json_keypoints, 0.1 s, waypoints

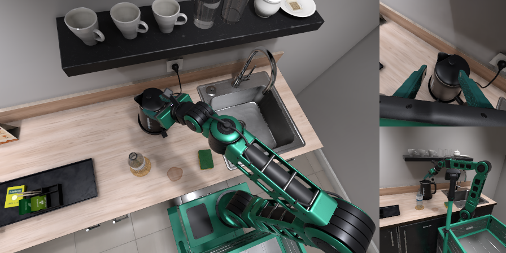R 739 200 289, 63 36 -69, 49 -87 0, 77. Camera 376 246 970, 32 -20 -92, -31 -95 10
{"arm": {"points": [663.5, 157.1, 372.4, 714.9, 241.8, 289.3, 762.4, 157.7, 289.0]}}

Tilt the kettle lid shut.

{"arm": {"points": [628.5, 137.2, 400.1, 667.2, 244.1, 316.7, 740.1, 115.2, 316.7]}}
